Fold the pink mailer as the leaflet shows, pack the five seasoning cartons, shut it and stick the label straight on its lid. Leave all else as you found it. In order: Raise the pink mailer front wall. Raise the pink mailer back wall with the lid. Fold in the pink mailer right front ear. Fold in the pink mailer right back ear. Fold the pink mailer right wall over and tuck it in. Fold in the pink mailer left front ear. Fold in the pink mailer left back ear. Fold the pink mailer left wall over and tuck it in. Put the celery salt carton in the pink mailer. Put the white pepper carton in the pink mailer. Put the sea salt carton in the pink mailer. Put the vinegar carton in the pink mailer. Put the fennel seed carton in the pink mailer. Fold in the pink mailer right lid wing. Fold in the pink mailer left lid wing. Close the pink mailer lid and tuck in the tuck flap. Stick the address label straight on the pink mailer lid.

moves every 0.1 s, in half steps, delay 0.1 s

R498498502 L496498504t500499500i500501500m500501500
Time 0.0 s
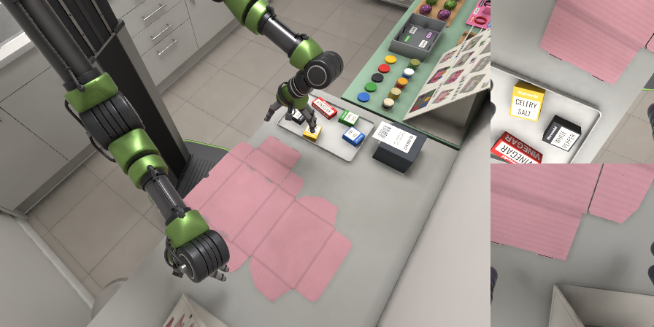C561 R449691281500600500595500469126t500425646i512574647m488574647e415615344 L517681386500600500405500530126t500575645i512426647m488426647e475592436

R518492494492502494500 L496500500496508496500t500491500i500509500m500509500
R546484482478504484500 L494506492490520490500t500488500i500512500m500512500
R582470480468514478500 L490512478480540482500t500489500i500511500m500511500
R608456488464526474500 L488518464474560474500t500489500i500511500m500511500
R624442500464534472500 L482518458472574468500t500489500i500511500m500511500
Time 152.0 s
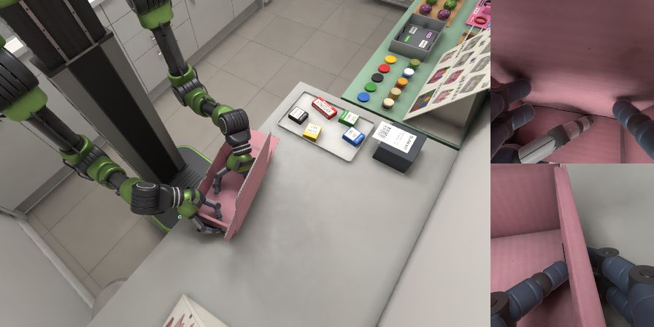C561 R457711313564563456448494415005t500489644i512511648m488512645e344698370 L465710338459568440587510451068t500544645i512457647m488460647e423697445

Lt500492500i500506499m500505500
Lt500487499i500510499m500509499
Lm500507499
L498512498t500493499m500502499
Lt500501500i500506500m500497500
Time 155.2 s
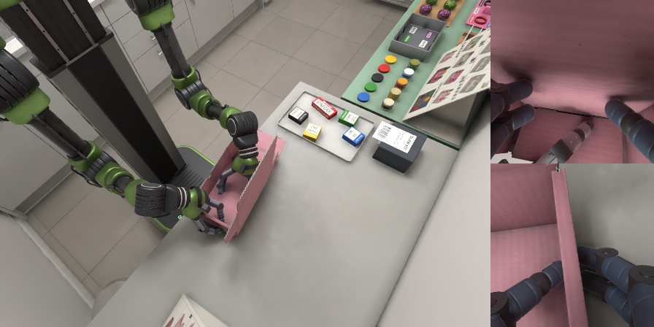C561 R458709313550579465446496416005t500488644i512510647m488511646e355697363 L468710337452569446581510442060t500537645i512459646m488460647e428696440

R498498502500504500500t500505498i500492498m500495499 L512508494500516502500
Rt500506498i500491497 L508508496502512500500
Ri500492497m500497499 L504510498
Rt500507497i500491496m500496498 L500512500502502500500t500503500
hold
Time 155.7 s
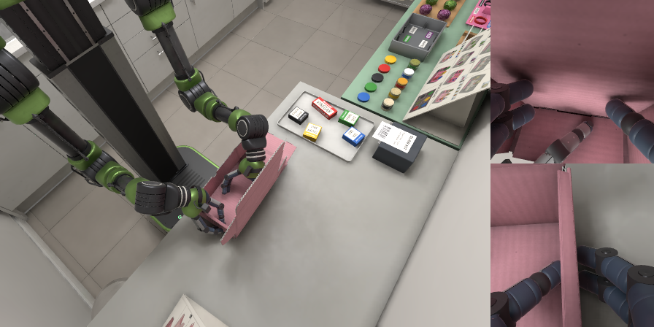C561 R458709313549579463444496417005t500488644i512510648m488510646e355697363 L471710336447569451574510433060t500537645i512459646m488460647e432695436

Rt500509496i500490496m500495498
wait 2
R498498502494500494500 L498512502
R498498504488500490500
R498500504486498486500
R498500504486498486500
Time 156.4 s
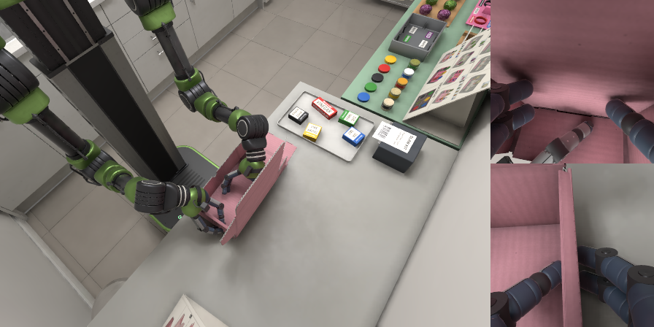C561 R458709313552575459444495418005t500488644i512510648m488510646e352697365 L471710336447569451574510433061t500538645i512459646m488460647e432695436

R498504502488498488500
R498510502490498490500
R500516500492500492500
R500520500494500492500
R500524500494500492500
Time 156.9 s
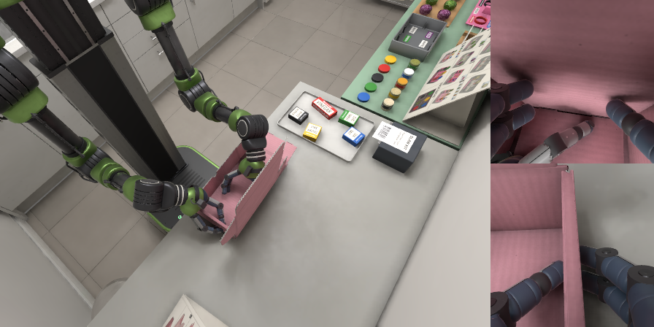C561 R458709313558569455444494418005t500488644i512510648m488510646e348698367 L471710336447569451574510433061t500538645i512460646m488460647e432695436

R500528500494498492500t500507497i500489495m500495498
hold
hold
hold
hold
R502530498492498490500
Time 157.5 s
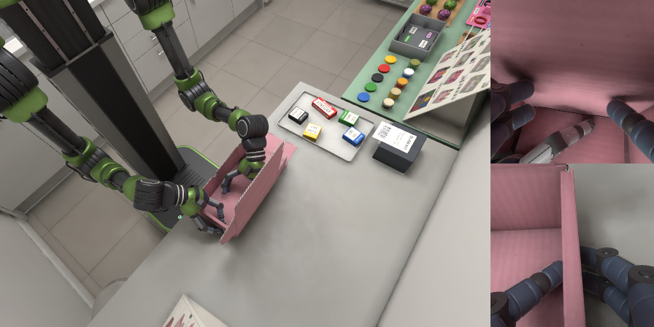C561 R458710313557568455444493418005t500488644i512510648m488510645e348698367 L471710336447569451574510433061t500539645i512460646m488460647e432695436

R502534498492498486500
R502538498490498486500
R502542498490498484500
hold
hold
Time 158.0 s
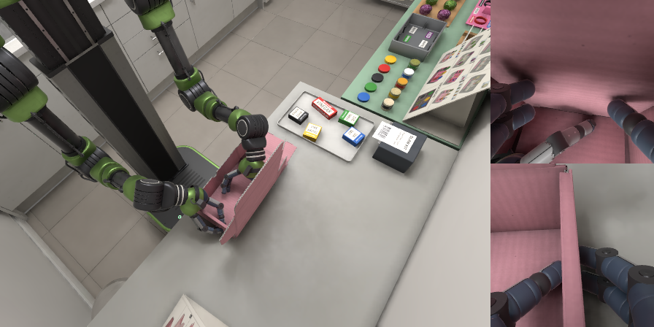C561 R458710313558568455443494418005t500488644i512510647m488510645e348698368 L471710336447569451574510433061t500539645i512461646m488460647e432695436

hold
hold
hold
hold
hold
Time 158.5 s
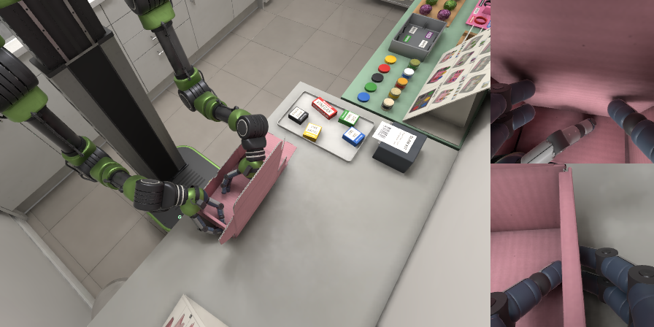C561 R458710313558568454443494418005t500488644i512510647m488509645e347698368 L471710336447569451574510433061t500539645i512461646m488460647e432695436

R502530498492496490500 L498490506t500496500i500503500m500507500
R502520500496496494500t500515494i500483493m500489496 L494466514t500489499i500509500m500513499
R502508500500496498500t500524487i500476488m500481491 L492434528t500477496i500517498m500520497
R500496500502498502500t500528483i500473485m500479489 L492414542t500470491i500524495m500525494
R498492500504500506500m500479489 L494412558t500501502i500501501m500500501
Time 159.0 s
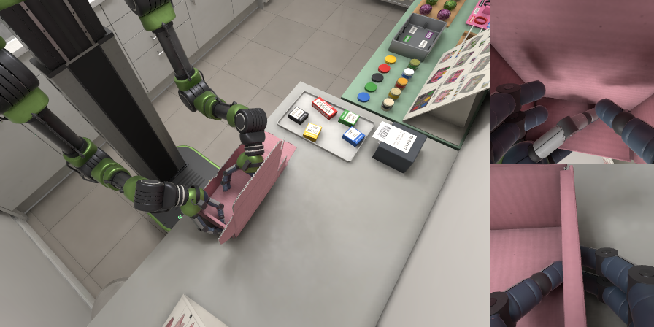C561 R458710313556570456443494418003t500489644i512510647m488509645e348698367 L470704339447569451574510434032t500524643i512473645m488476645e432695437

Rt500527484 L496438550t500503504i500501502m500499503
Ri500473486 Lt500505505i500499503m500498503
Rt500524487i500476488m500481491
Rt500519491i500480491m500485494 Lt500496500i500504500m500505500
Rm500485493 Lt500495500i500505500m500504500
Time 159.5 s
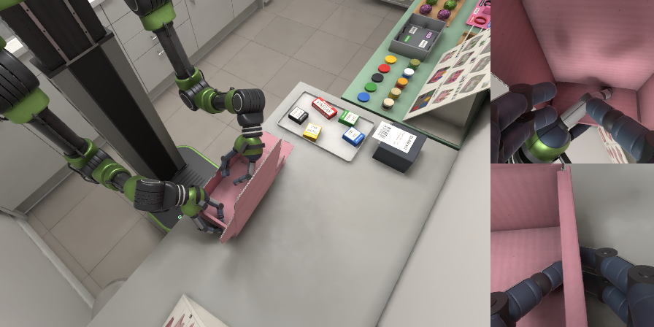C561 R458709313554572457443494418003t500489644i512509647m488509645e350698366 L469694346447569451574510434023t500520646i512479647m488480646e432695438

L498498500t500495500i500505500m500504500
L498498502t500495500i500505500m500505500
R498498502 L498494508t500495500i500505500
R498498502502500502500 L500486522t500495500i500505500m500505500
R498498498 L500472538t500495500i500505500m500505500
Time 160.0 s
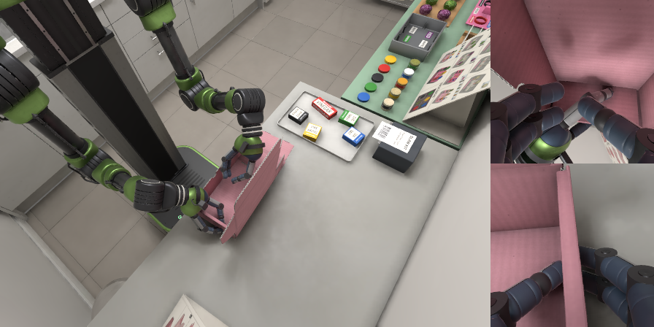C561 R458709313555572457443494418003t500489644i512509647m488509646e350698366 L469693347447569451574510434009t500513645i512485647m488487646e432695438

R494498494502502502500 L498452554500502500500t500495500i500505500m500505500
R486498484 L496444554498496514500t500495500i500505500m500505500
R474498474500506500500 L496454536496480548500t500496500i500505500m500505500
R466500462500508500500 L496470512496464582500i500505500m500504500
R458500454500510500500 L494480494496454604500t500489494i500509496m500508496
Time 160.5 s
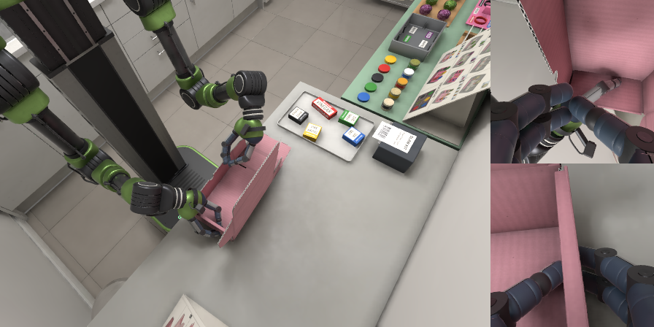C561 R455709308553573456441494419003t500489644i512509647m488509646e350698366 L469683355438555444576526440000t500506646i512493647m488494647e433696441

R456500450500510500500 L490484486498452610500t500478487i500517491m500517491
R456500450500510500500 L488484486502452612500t500473482i500522488m500522488
R460498456500508500500 L490482492506452614500t500481489i500516492m500516492
R470498468500506500500 L494480502508450614500t500490494i500509496m500510496
R480500478498504498500 L498480512510450616500t500497498i500503498m500504498
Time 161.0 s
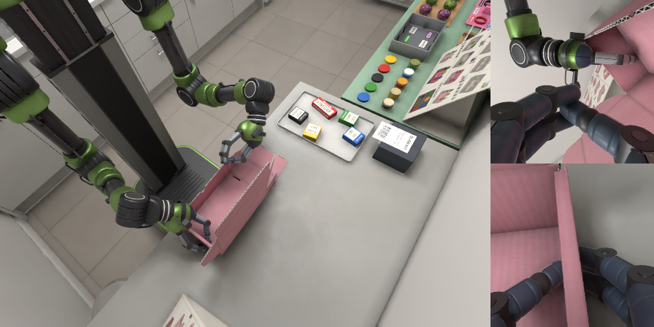C561 R447709299550573453437494423003t500489644i512509647m488509646e349698366 L467679352436506423552577463000t500499642i512498645m488498645e429697445

R488504490494504494500 L502482524514450616500t500503501i500498500m500499500
R494506496492502492500 L506482532516450616500t500504502i500497501m500498501
R496506500492500492500 L510482536518452616500t500503501m500498501
R500506500 L512484538520454616500
L512486536520456618500
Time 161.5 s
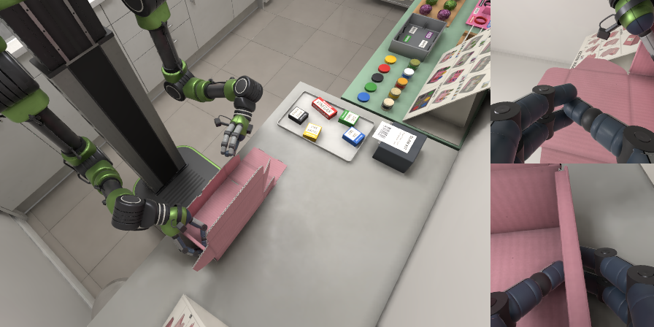C561 R445710297553569450435494424003t500489644i512509647m488509646e346698369 L469674358484477404476595481000t500502643i512495646m488496646e412698456

Rt500521489m500483491 L514492536522458620500
Rt500523487i500477488m500481490 L514496536522462620500
R500502502498500498500t500526485i500475487m500479489 L512502536524466620500t500503500m500498500
Rt500527484i500474486m500478488 L512506538526468620500
L512512538526472622500i500498500
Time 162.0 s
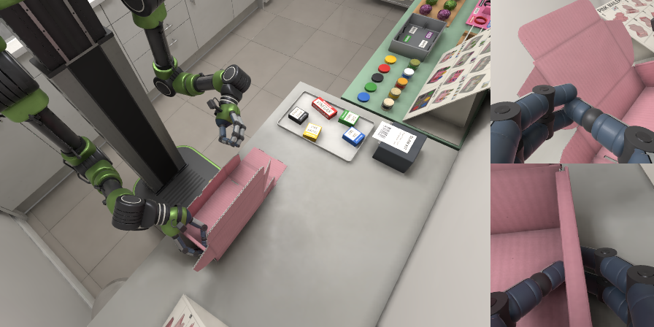C561 R445710297552569450435494424003t500489644i512509647m488509645e346698368 L473673366525500403414547478000t500503642i512495646m488496646e403696460

L514514538528474622500t500502501
L512514534524480608500
L506510522516488570500
L500506512508494534500i500501500
R498502500 L498502504t500492496i500508497m500507497
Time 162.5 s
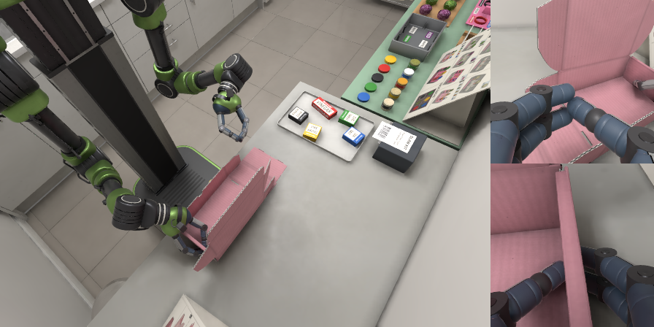C561 R445710297552569450435494424003t500489643i512509647m488509645e346698368 L476676372527532409406490468000t500504643i512493646m488494646e405697458

Lt500481489i500516492m500516492
Lt500476483i500521488m500521488
L500500502500500502500t500483489i500515492m500514492
L504506512508496532500t500492495i500508496m500508496
L510514524516492572500t500499499i500503499m500502499
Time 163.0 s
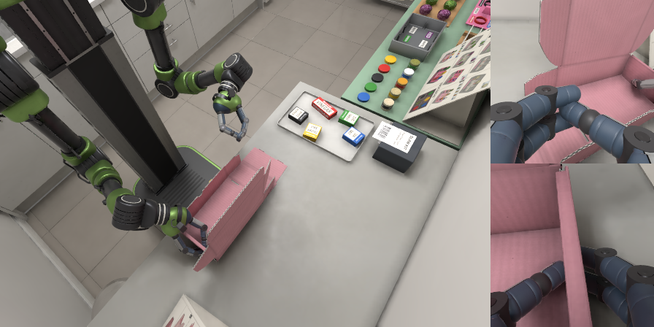C561 R445710297552569450435494424003t500489644i512509647m488509645e346698368 L476677372527534410406487467000t500498640i512498644m488498644e405697458

L514522534526490604500t500504502i500498501m500498501
L516528540530492618500t500506503i500496502m500496502
L516530540530496616500
L512532540528498608500t500505502
L480540532520500578500m500497501
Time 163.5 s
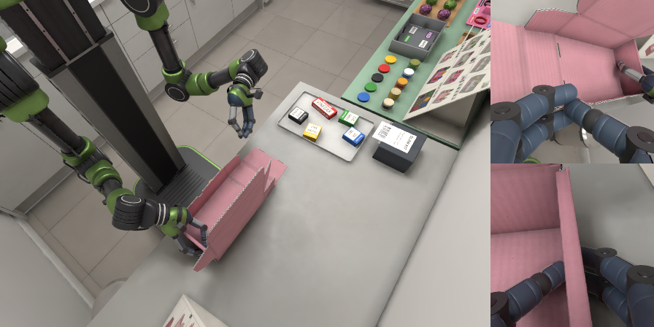C561 R445710297552569450435494424003t500489643i512509647m488509645e346698368 L478683379495559419440434455000t500502641i512495646m488495646e415698454

L442550522510500544500
L434544512
R498502502 L454524506t500492496i500507497m500507497
Lt500480489i500516492m500517492
Lt500474482i500522487m500522487
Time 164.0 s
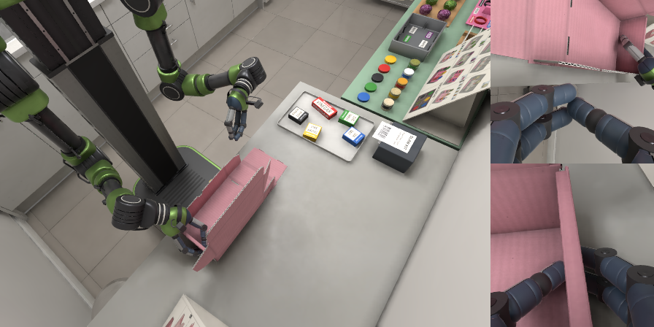C561 R445710297552569449435494424003t500489643i512509647m488509645e346698369 L469691383478560423460423451000t500501641i512496645m488496645e409697455

Lt500481488i500516491m500517491
Lt500490494i500510495m500510495
Lt500496498i500504498m500505498
Lt500502501i500500501m500500501
L498500502t500507503i500495502m500495502
Li500496502
hold
Lt500505502i500497501m500497501
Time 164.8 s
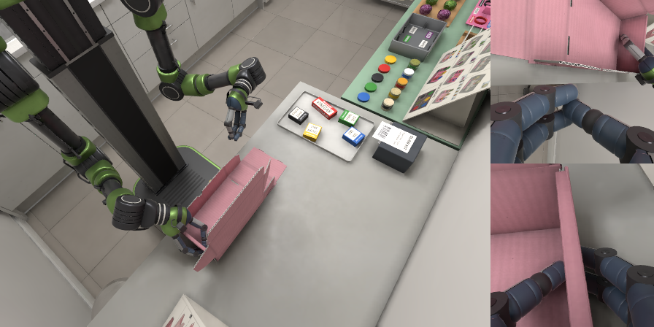C561 R445710297552569450435494424003t500489643i512509647m488509645e346698369 L469691383478560423460423451000t500501640i512496646m488496646e409697455

hold
Lt500499500i500502499m500502499
Lt500486493i500512494m500512494
R498502500502498500500 L492498502500498500500t500476486i500520489m500521489
R498498500506496504500 L480498506500494500500t500477485i500520489m500520489
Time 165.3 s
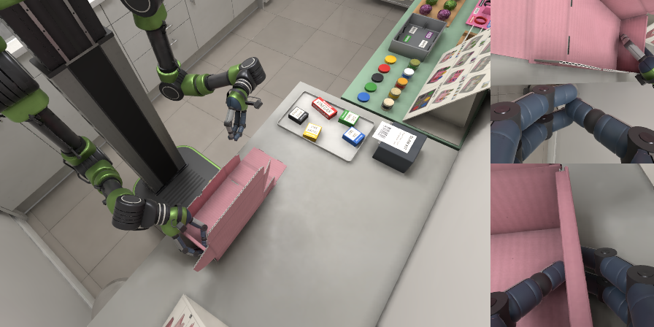C561 R445710297552569450435494424003t500489643i512509647m488509645e346698369 L469691383478560423460423451000t500501641i512496645m488496645e409697455

R500496500510494508500 L466506504500490500500t500486491i500513493m500514493
R500496500508492508500t500525486 L460520494500490500500t500493496i500508496m500508496
R498498500504490504500t500520490i500479490m500482491 L460536480500492500500t500498499i500503499m500503499
R496500500498492496500t500518492i500481491m500484492 L466548472t500504502i500498501m500498501
R498504502494496492500t500518491 L484550464t500506503i500496502m500496502
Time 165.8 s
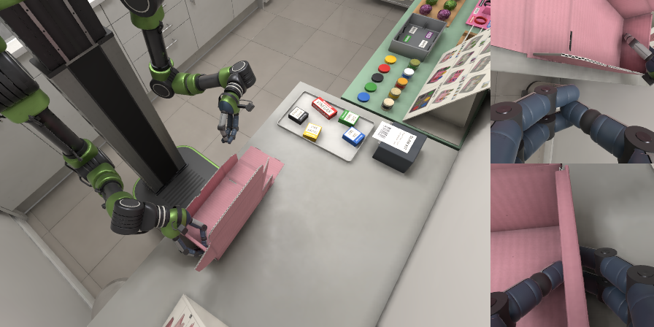C561 R445710297552573455439494421003t500489644i512509647m488509646e349698365 L463695382483560422463423448000t500499640i512497645m488497645e400696458

R500508502494498490500 L520540456t500506503
R500512502494500492500 L552526448t500505502i500497501
R500514500496500494500t500522489i500478489m500482490 L570516442
R502516500496500494500t500524487i500476488m500479489 L570512434
Rt500527484i500474486m500477487 L560508424t500492497i500507497m500507497
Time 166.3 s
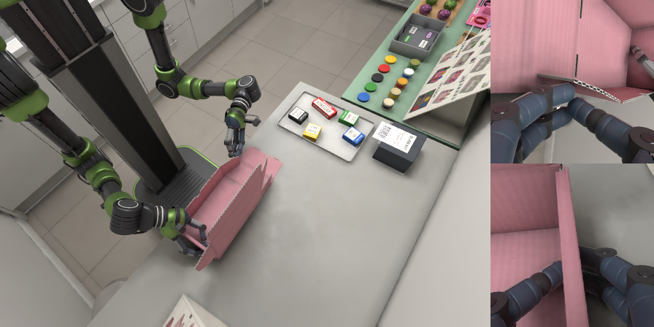C561 R445710297556569453440495420003t500489644i512509647m488509645e347698367 L470702371483560422463423448000t500505642i512493646m488494647e406697458

R500516500m500479489 L540502414t500481490i500516492m500516492
L514498408t500478487i500518490m500518490
L486494408t500486492i500512494m500512494
L458490416t500494497i500507497m500507497
L444490428t500498500i500504499m500504499
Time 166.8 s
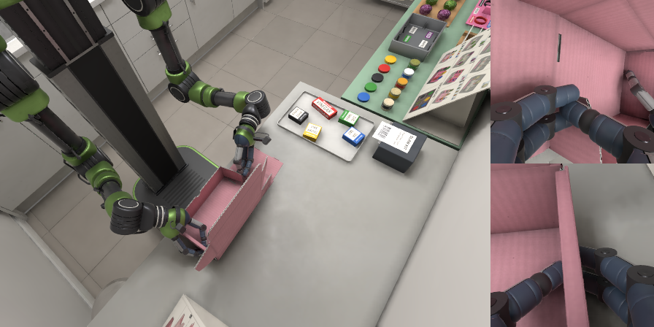C561 R445710297555569453440495420003t500489643i512509647m488509645e347698367 L475703353483561422463423448000t500498640i512497645m488497645e419698452

L442492448t500501502i500501500m500501500
L448496466t500501502i500501500
L456498480
L464500490
hold
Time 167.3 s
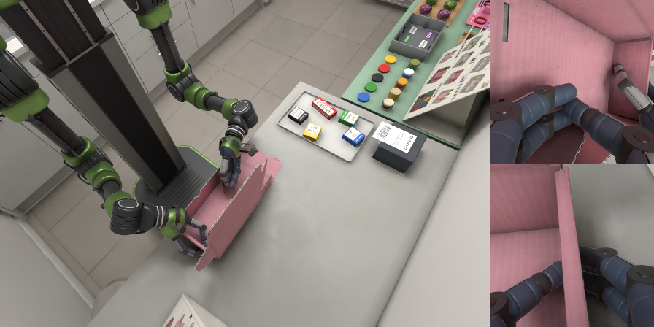C561 R445710297556569453440495420003t500489643i512509647m488509645e347698367 L464701344483561422463423448000t500500642i512495646m488495646e418698453

L488500498t500503501i500500499m500501499
Lm500500499
L496500498
hold
hold
L498500498
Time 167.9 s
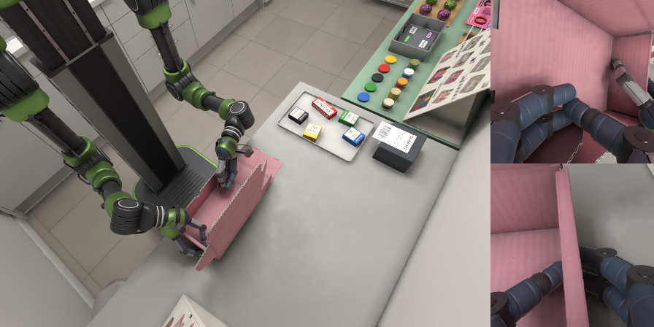C561 R445710297556569453440495420003t500489643i512509647m488509645e347698367 L462701343483560422463423448000t500501642i512494646m488495646e416698454

L496500498
Lt500503501
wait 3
Lm500500501
Li500500501
L500500498
Lt500503501
Lm500500499
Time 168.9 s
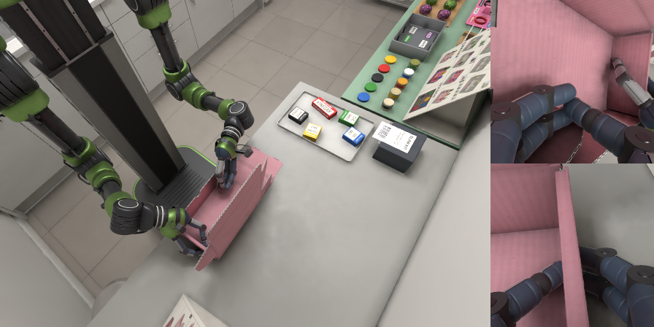C561 R445710297556569453440495420003t500489643i512509647m488509645e347698367 L462702343483560422463423448000t500501642i512495647m488495647e416698454

Li500500499
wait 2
L524500518500496500500i500499500
L550500540500492500500
L574504574500492500500
L586508596
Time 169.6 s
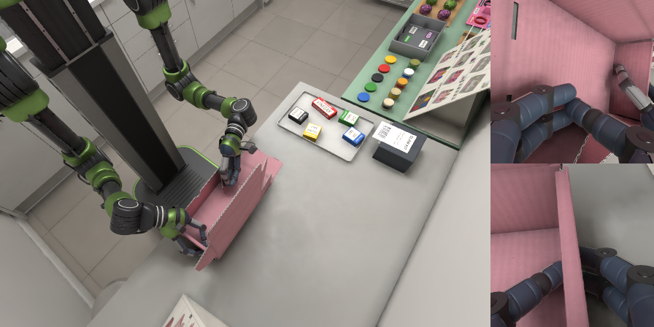C561 R445710297556569453440495420003t500489643i512509647m488509645e347698367 L467702347485560421465423447000t500502642i512495646m488495646e416698454

L602502598
L620494582
L634490548500498496500
L638492510496496492500
L630500462494492488500
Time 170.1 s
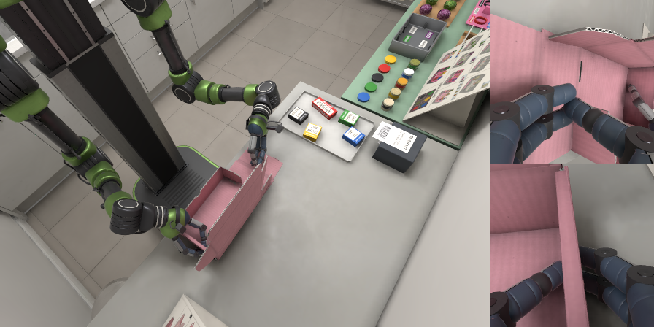C561 R445710297556569453440495420003t500489643i512509647m488509645e347698367 L494701364488559420464422448000t500502642i512494646m488495646e428697449

L610506426490492486500
L558508404492492488500
L502508408496496494500m500499500
L456504456506502506500
L430500508516510518500
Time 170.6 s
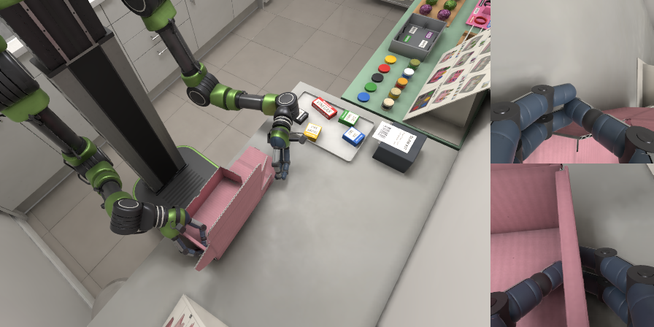C561 R445710297556569453440495420003t500489643i512509647m488509645e347698368 L506702349494556417462422450000t500502642i512494646m488495646e439694442

L416498534522514526500
L406498528522516528500
L400498500516512522500
L404494470510508514500
L418492440
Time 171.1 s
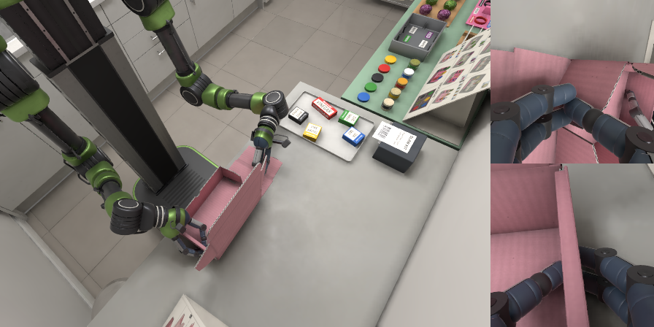C561 R445710297556569454440495420003t500489643i512509647m488509645e347698367 L487702352477564427470424443000t500502642i512494646m488494646e433696445

L436490420m500501500
L460494420
L478496432
L492500448i500501500
L498500460t500501501m500501500
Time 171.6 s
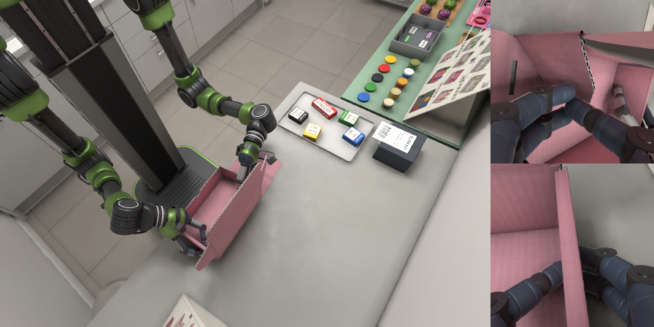C561 R445710297556569454440495420003t500489643i512509647m488509645e347698367 L477701336475565428471424442000t500503642i512494646m488494646e431696441

L500500474
L502500486
hold
hold
L500500498t500500501i500502499m500501499
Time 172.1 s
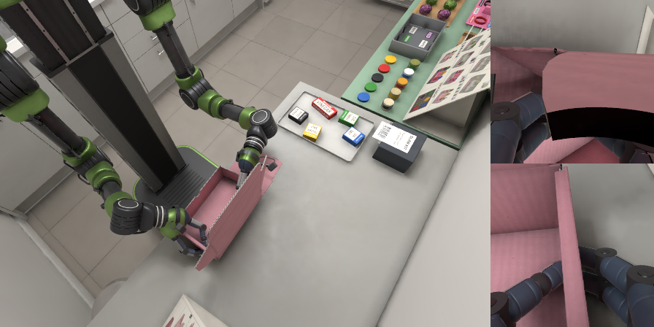C561 R445710297556569454440495420003t500489643i512509647m488509645e347698367 L477701333475565428471424442000t500503643i512494646m488495647e433695439

hold
hold
L500500498
Lm500502499
L498500496
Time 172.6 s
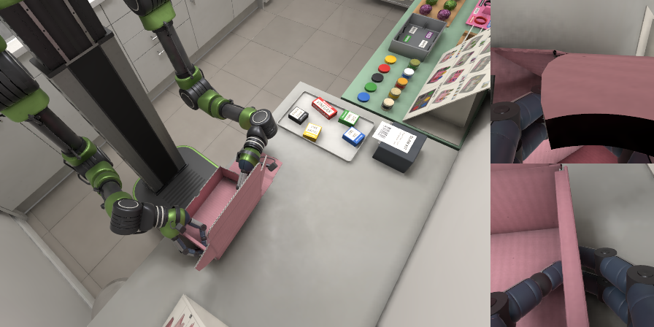C561 R445710297556569454440495420003t500489643i512509647m488509645e347698367 L477701333475564428471424442000t500503643i512494646m488494646e433695439

L498500498
hold
hold
L498500520t500502501i500501500m500501500
L500498542t500509501i500495500m500494500
L508500568t500517502i500488501m500487501
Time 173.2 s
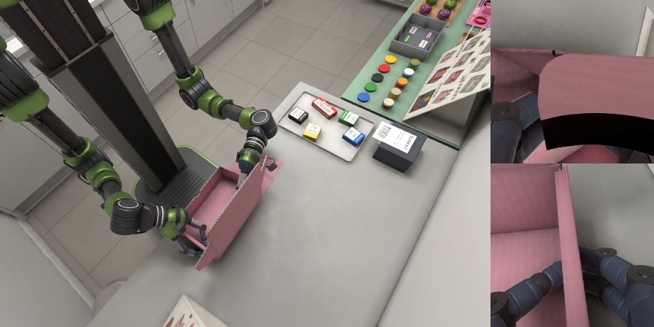C561 R445710297556569454440495420003t500489643i512509647m488509645e347698367 L477701333475564428470424442000t500503643i512494646m488494646e433695440

L520502584t500517501i500486500m500486500
L538506586t500512501i500489500
L554506582t500505501
L562492584506504496500i500498500
L562478588510506492500
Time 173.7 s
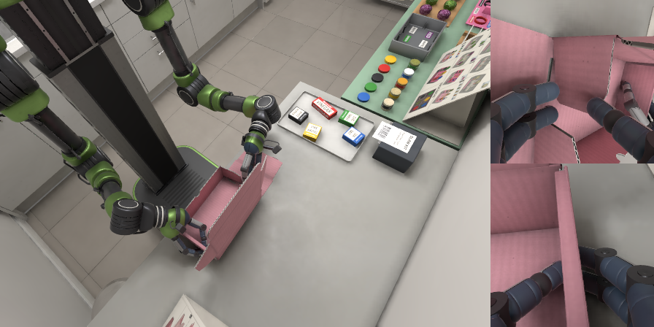C561 R445710297556569454440495420003t500489643i512509647m488509645e347698367 L482702350476564427471424442024t500522645i512480646m488480646e430697445

L558474596514508490500
L552482602516508488500
L546502606516508488500
L536522602516508488500t500500499
L520534574514508488500
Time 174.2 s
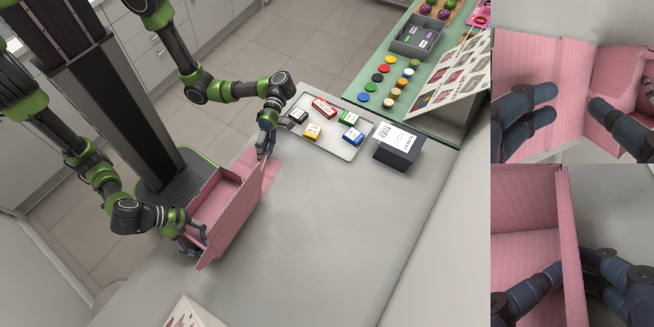C561 R445710297556569454440495420003t500489643i512509647m488509645e347698367 L495699371477572434463431438025t500522646i512479647m488480646e436696446

L506536542512508490500
L496526516
hold
L498504500
hold
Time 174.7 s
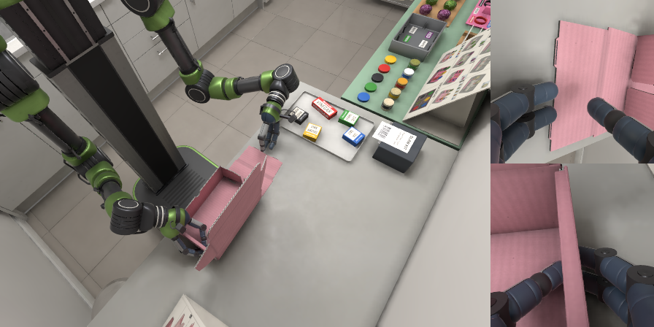C561 R445710297556569454440495420003t500489643i512509647m488509645e347698367 L497705381479577440456438435025t500522645i512479647m488480646e436696448

hold
L494516496
L490530494
L486528490
L484516484
L484506482
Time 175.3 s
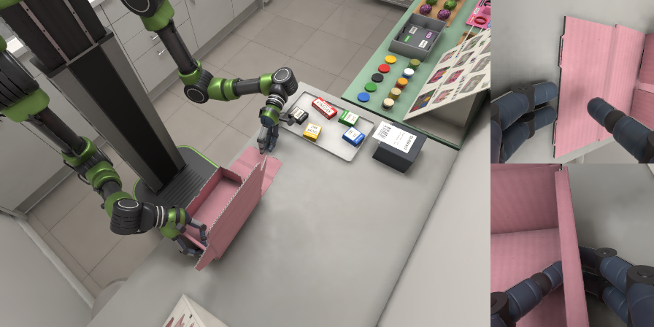C561 R445710297556569454440495420003t500489643i512509647m488509645e347698367 L496709380479577440456438435025t500522645i512479647m488480646e435696448

L484502480m500498501
L488502484
Lm500499501
L492506490500498500500m500501501
hold
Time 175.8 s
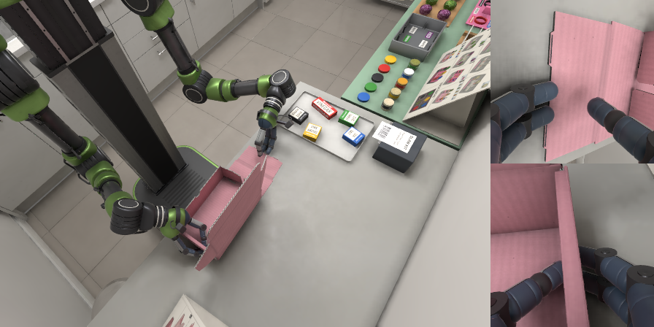C561 R445710297556569453440495420003t500489643i512509647m488509645e347698367 L494708378479578441455439435026t500522645i512479647m488477646e434696448

Lm500503501
L492508492498500502500m500503502
L492506492m500504502
L492502490
L492498490m500505501
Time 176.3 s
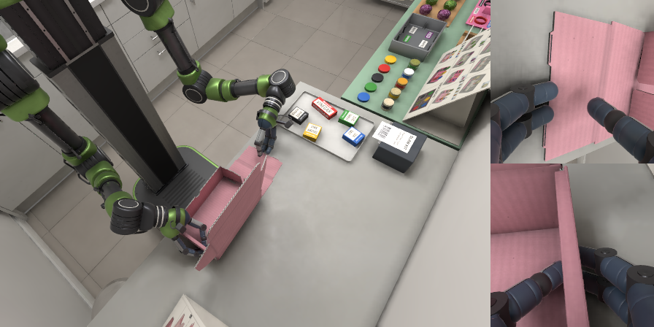C561 R445710297556569453440495420003t500489643i512509647m488509645e347698367 L494708378480579442455440434026t500522645i512479647m488477647e434696448

L492494490
L492492490m500507499
L494492490m500509498
L494490492m500511497
L494486492m500513497
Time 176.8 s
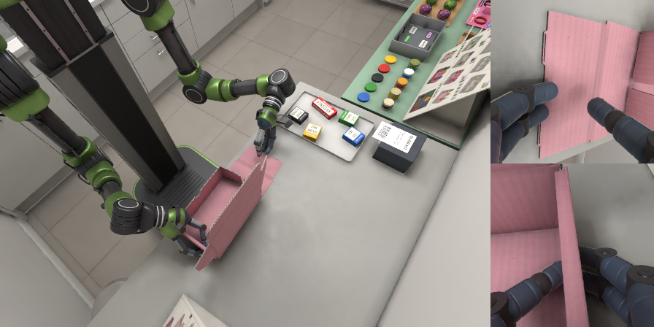C561 R445710297556569453440495420003t500489643i512509647m488509645e347698367 L494707377479579442456439434029t500522645i512479647m488472649e434696447

L494484492m500515496
L492484490500500500500m500517495
L490484488506500496500m500518495
L488484484514500490500m500519494
L486484480520500486500m500520494
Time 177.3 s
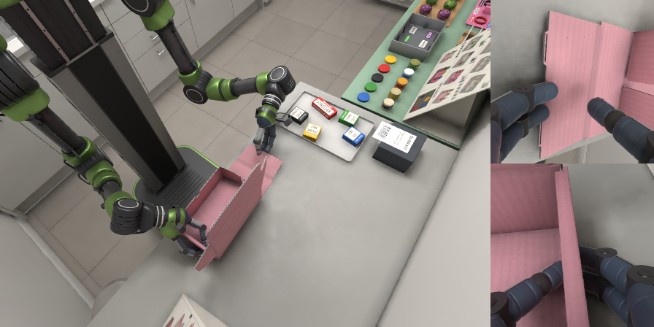C561 R445710297556569453440495420003t500489643i512509647m488509645e347698367 L493704377481580444454442433028t500522645i512479647m488473648e435696447

L484484478526498482500m500520494
L482484476528498480500m500520494
L480486472530500480500m500521494
L480486472530500480500
L480488472530500480500m500522493
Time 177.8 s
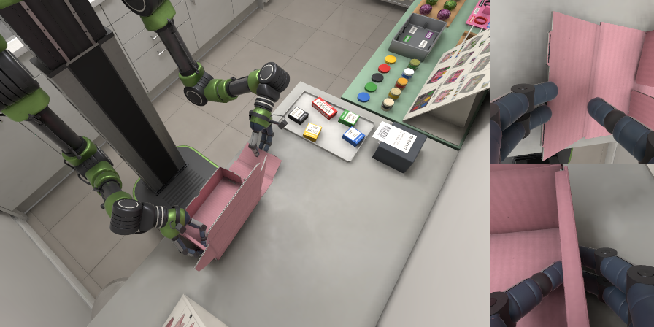C561 R445710297556569453440495420003t500489643i512509647m488509645e347698367 L492700374493592462448464423027t500522645i512479647m488475647e436695444

L482492476524500484500m500523493
L486496480514498490500
L490502486506498494500m500524492
hold
Lm500525492
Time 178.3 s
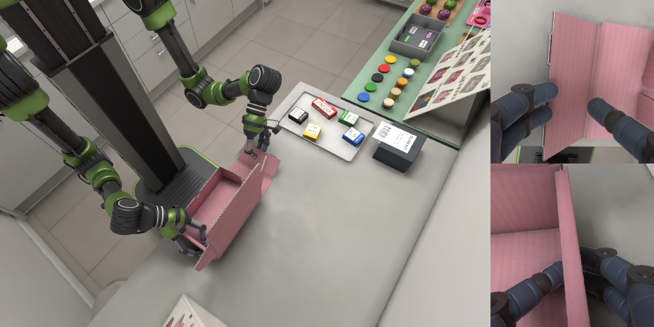C561 R445710297555569453440494420003t500489643i512509647m488509645e347698367 L490698372503597476445482418027t500522645i512479647m488476647e438694439

L492506492498500502500
Lm500525492
L492506490m500525492
hold
hold
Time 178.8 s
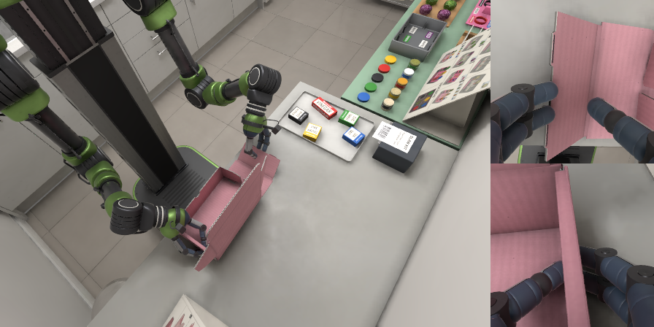C561 R445710297556569453440494420003t500489643i512509647m488509645e347698367 L490698372503597477445483418026t500522645i512479647m488478646e438694439

L504504508486500510500m500525492
L516504524474500518500
L524516536466498524500
L524530538464498524500m500513495
L522544536464498524500m500492503
